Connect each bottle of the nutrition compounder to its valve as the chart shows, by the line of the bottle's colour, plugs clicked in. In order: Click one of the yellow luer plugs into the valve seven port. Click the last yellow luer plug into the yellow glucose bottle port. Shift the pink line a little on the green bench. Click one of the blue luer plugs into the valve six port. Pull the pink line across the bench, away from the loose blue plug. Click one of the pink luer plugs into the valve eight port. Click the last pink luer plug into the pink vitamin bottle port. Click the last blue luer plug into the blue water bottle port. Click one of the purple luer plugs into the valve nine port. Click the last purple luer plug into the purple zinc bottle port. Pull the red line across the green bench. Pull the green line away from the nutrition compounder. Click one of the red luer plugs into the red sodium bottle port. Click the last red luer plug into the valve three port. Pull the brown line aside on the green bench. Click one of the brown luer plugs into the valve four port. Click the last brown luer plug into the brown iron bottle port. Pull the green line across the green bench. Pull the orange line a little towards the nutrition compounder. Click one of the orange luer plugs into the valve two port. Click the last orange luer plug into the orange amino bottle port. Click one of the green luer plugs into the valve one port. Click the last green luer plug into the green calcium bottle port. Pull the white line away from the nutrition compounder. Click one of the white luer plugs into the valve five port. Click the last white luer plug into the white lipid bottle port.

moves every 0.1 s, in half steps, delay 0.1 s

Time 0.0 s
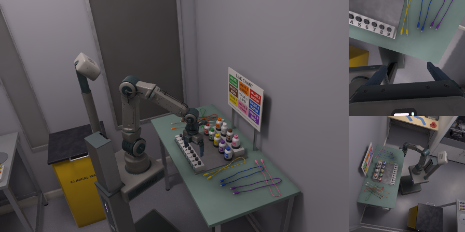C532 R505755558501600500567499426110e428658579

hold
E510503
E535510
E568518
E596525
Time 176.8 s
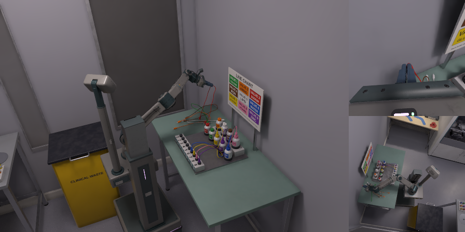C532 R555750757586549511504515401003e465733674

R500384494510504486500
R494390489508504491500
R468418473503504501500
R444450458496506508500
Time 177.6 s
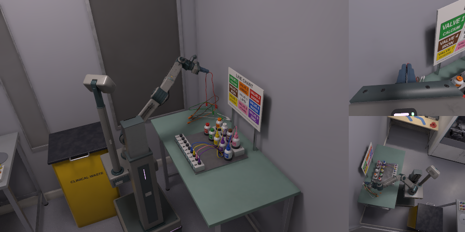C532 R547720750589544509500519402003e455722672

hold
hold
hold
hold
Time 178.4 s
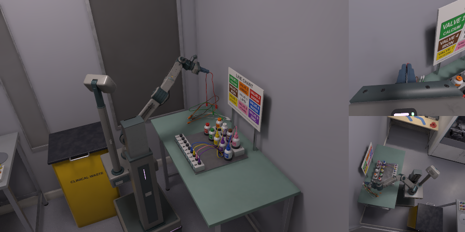C532 R547720750589545509500519402003e455722672

R463498504486494528500
R459498503485494530500
R458498501486494532500
R456498502486494532500
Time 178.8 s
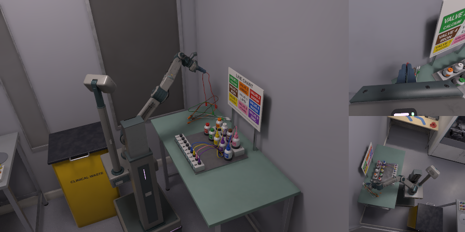C532 R540720750578562508501511401003e454723678

R459498503488494532500
R465500503488494527500
R473500501490496520500
R483500499493498511500
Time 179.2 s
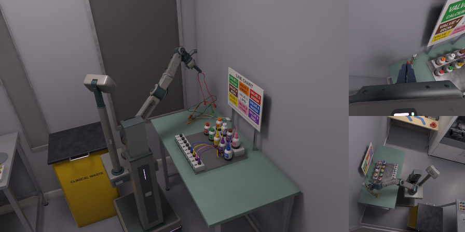C532 R532720751563578505505503400003e451725691

hold
hold
hold
hold
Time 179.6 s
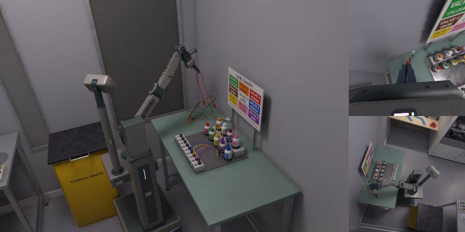C532 R529720751559581503506500400003e450726697

hold
hold
hold
hold
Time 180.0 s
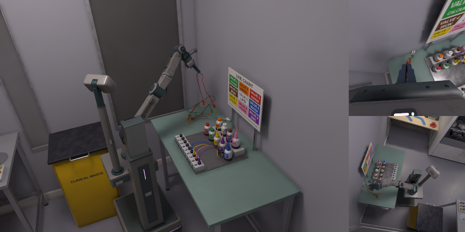C532 R529720751559581503506500400003e450726696

hold
R522546497
R544594492
R536570488
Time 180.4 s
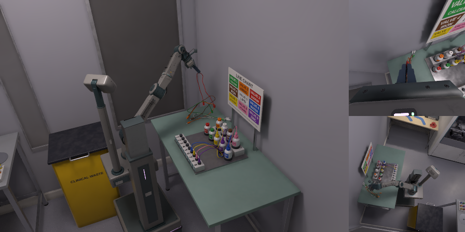C532 R530722751559581503506500400003e452726694

R489478499
R455418511
R484474503
R532564494
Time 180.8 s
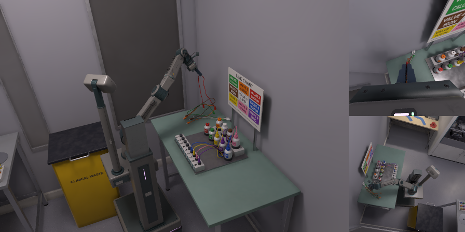C532 R531724751559581504506500400003e452726692

R536564488
R491480499
R455418511
R484476503
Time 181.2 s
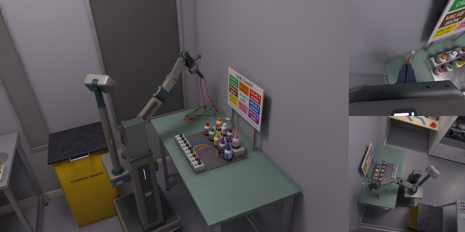C532 R534729750559581503506500400003e455727688

R532564494
R536566488
R490480501
R453412512
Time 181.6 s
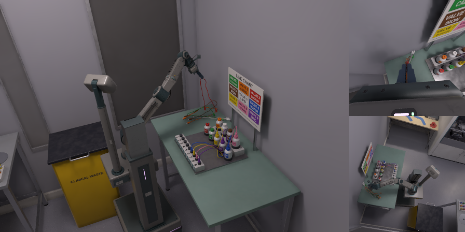C532 R536732750559581503505500400003e456728686

R462428507
hold
hold
R500500500
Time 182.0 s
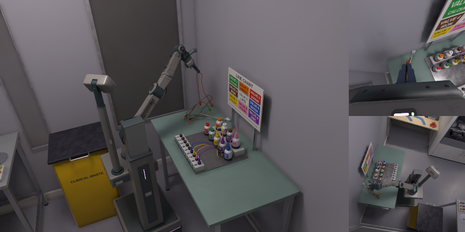C532 R529720751559581503506500400003e449726696

hold
hold
hold
hold
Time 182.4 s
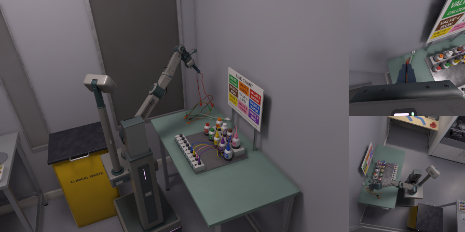C532 R529720751559581503506500400003e449726696

hold
hold
R490502489497494503500
R475504477494486506500
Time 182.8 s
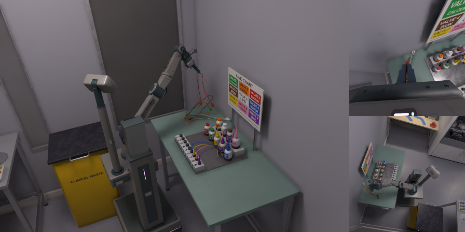C532 R529720751559581503506500400003e449726696

R457506455491478510500
R443508445487472513500
R435510440486468513500e504476393
R433512440484466516500
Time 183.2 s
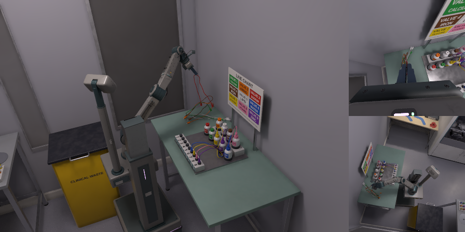C532 R522721744554584506520494402003e451721679

R435514440484466516500
R436518441484468516500
R435526446484468516500e481484426
R437534450484468516500e479486431
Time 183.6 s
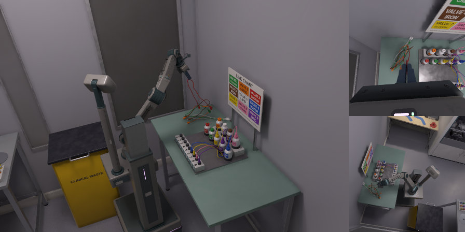C532 R509724732544589508543487411003e450717660

R435538452484466514500e478490436
R438542453484466514500e475492439
R439546457484466516500e481496445
R441550463484468516500e496506451
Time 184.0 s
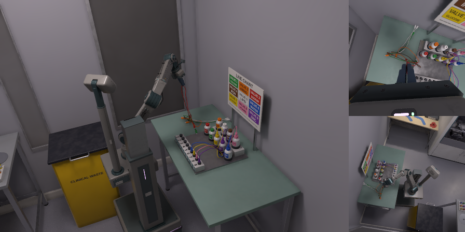C532 R495732722534594507564482425003e445715645

R449558473484468516500e513518464
R459564484484468514500e519520477
R466570501484468514500e508510493
R473574509486470513500e508504504
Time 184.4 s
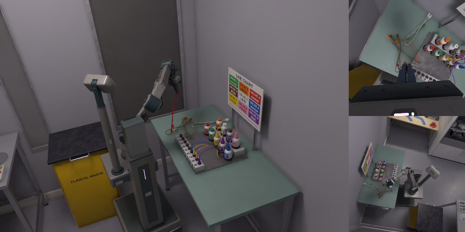C532 R484746717522598502583482447003e446718637

R472576518486468513500
R470576525486468513500
R466572537484468514500
R462566544484468514500
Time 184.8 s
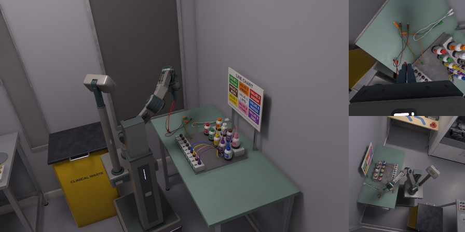C532 R478762721513599495594486469003e452720642

R459562548486466513500e540526556
R459560548486466513500e541530560
R458560550486468513500e538530567
R458562550486470513500e533530571
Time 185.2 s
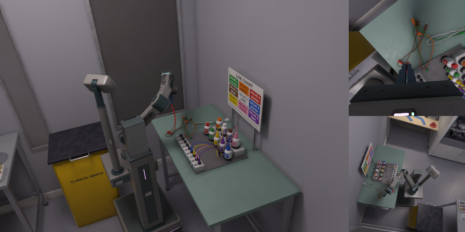C532 R471773729506599487599493491003e458724651

R457566553491476510500e528530569
R455570553494486506500e522528564
R453578554e519526561
R454584551500498500500e515528558
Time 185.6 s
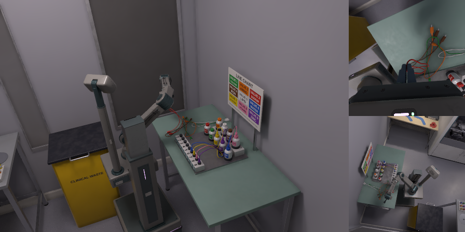C532 R462787740502598479600500508003e464730665

R455588549e515532558
R455588547
R457590546
R460590543
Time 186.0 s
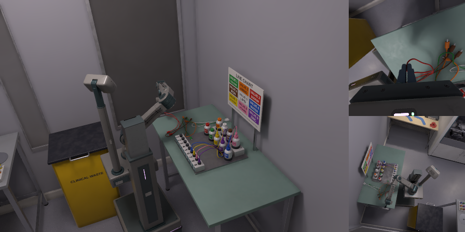C532 R453805751502598479600500509003e467737678

R469578532
R477562520
R489534510
hold
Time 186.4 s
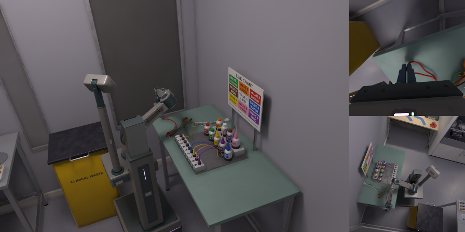C532 R446823758502598479600500509003e468744690

R500500500
hold
hold
hold
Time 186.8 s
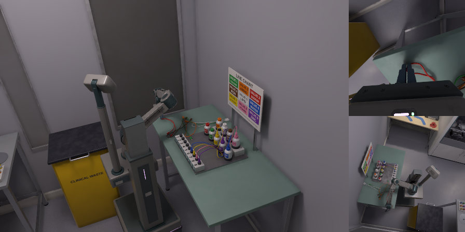C532 R446823759502598479600500509003e468744689

hold
hold
hold
R500500500500500500525
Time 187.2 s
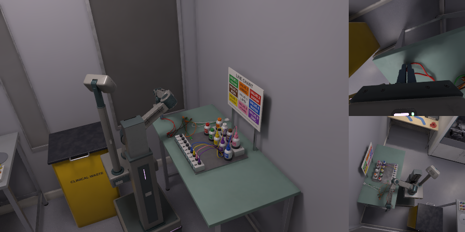C532 R446823758502598479600500509003e468744689

hold
hold
hold
R501492502
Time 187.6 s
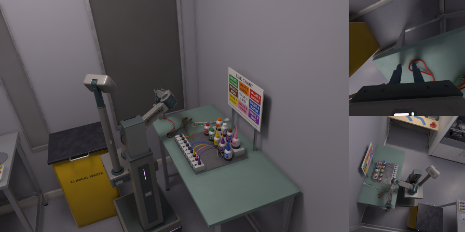C532 R446823759502598479600500509028e468744689

R499480504
R499462509e496492499
R498442511
R504440513500504494500
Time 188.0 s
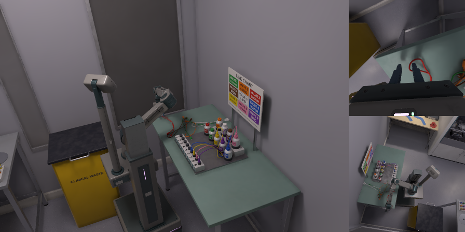C532 R446816760502598479600500509028e467742689

R513450513498512482500
R523464513497516472500
R539472514495518468500
R553472518495516466500
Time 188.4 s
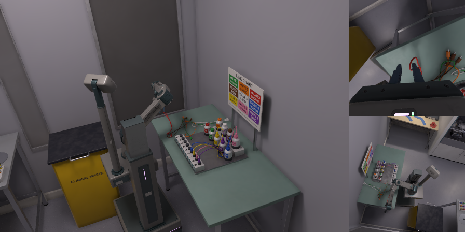C532 R449808762514596477599486501028e462737692

R566472520492514465500
R575468523490512463500
R585466522489510461500
R596460520485504463500
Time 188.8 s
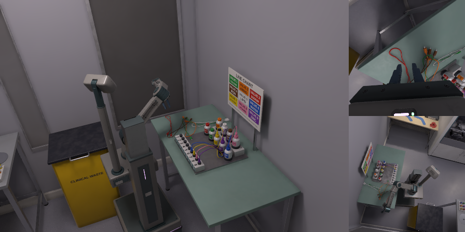C532 R463801766534589469592462492028e456733698

R603454518481498464500
R606446515479492469500
R603438505478486474500
R594426491477482482500
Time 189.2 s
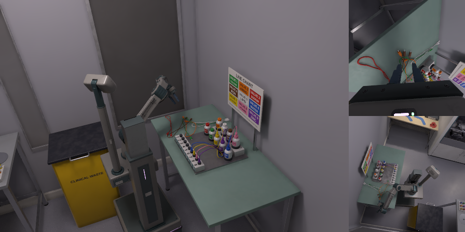C532 R484791770554574459581441500028e452735706

R579416477478478491500
R559410461481474500500
R533408449484474510500
R510410437489476516500
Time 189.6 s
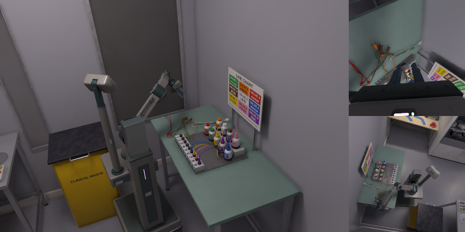C532 R499774764563566459577440522028e450731703

R492414433495480523500e471434419
R478418429503484527500e457432415
R467422429506488530500e457440415
R461430429511492532500e462452418
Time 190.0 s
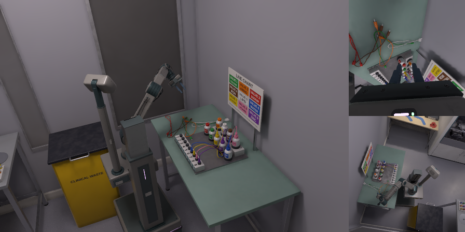C532 R495754748555577467583455534028e442715682

R460436431514496535500e467460422
R457444434519500536500e470470430
R459450442519502536500
R463458447520504535500
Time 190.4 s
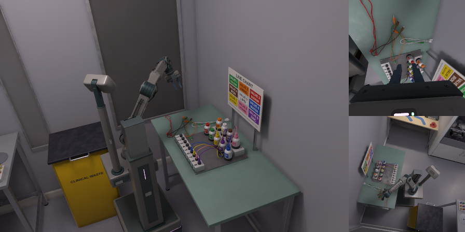C532 R486742735535591478591472532028e436708667

R466464455522508533500
R470470462524510532500
R475476468524510532500
R481484475523510530500
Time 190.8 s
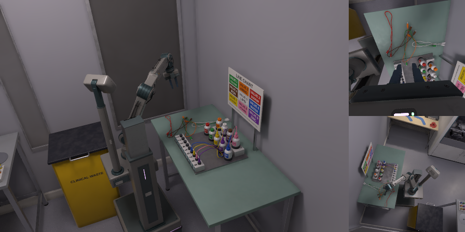C532 R480736727516598491596487525028e434707659

R488490483520512527500
R493494492515510518500
R497498497508504510500
hold
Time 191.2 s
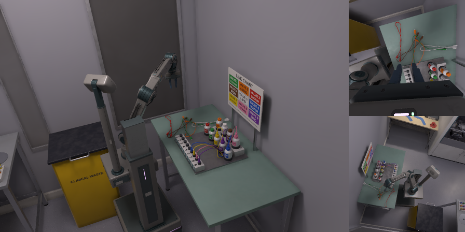C532 R478734724500600504598499518028e435708653

hold
hold
R502500499
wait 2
R507518508498498501486
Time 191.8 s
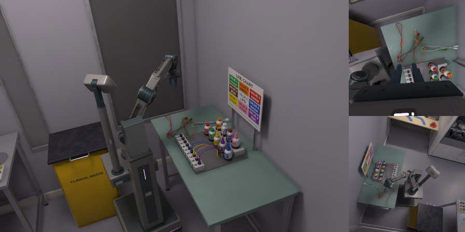C532 R478734724499600504598500518028e436708652

R517538520
R532560533500494500500
R542572543499490498500
R547580545497488499500
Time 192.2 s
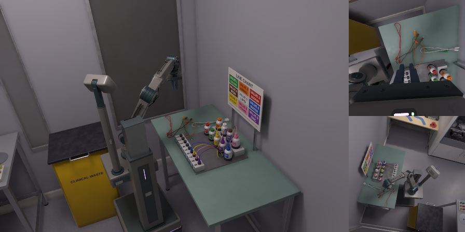C532 R481741728499600503598500520014e440710654

R545584546497490499500
R541586541499490498500
R536588537499490498500
R532592533500490500500
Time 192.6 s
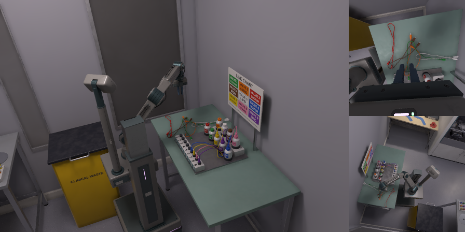C532 R491758737499600501596500527014e451718660

R531596530500490500500
R528596526499492498500
R523598524499492498500
R520600521500492500500
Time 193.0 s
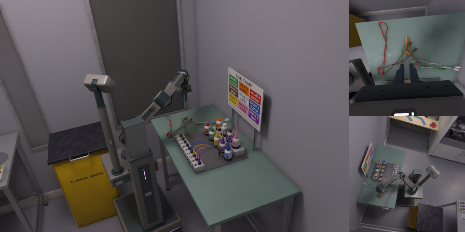C532 R498781744500600500594500535014e462729665

R516600516500492500500
R510590511499492498500
R504578507499494498500
R503556503502496499500
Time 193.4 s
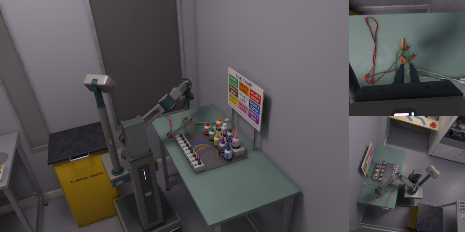C532 R501799747500600499592501539014e467735667

R500538500
R499522498
R500512500
R502506499
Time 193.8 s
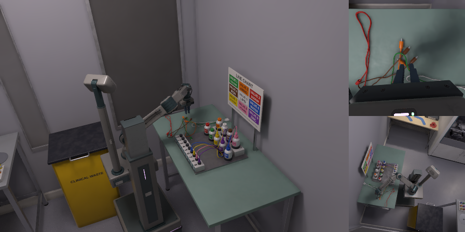C532 R501808747500600500591500541014e469738666

hold
hold
hold
R498516501500498500500
R498532501500494500500
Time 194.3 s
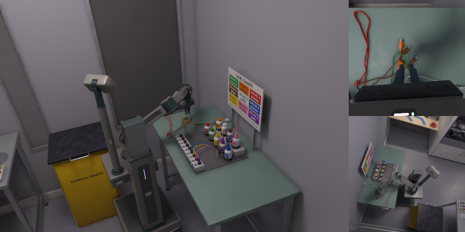C532 R501809747500600500591500541014e470738666

R498544501500492500500
R500542500500494500500
R499542498500496500500
R500540500
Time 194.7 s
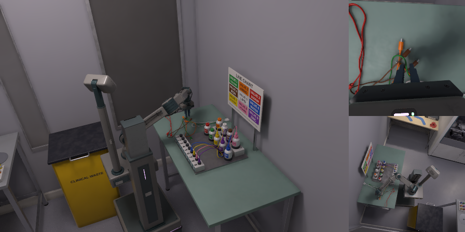C532 R501816747500600500589500545014e472742666

R500532500
R500522500
hold
R500504500
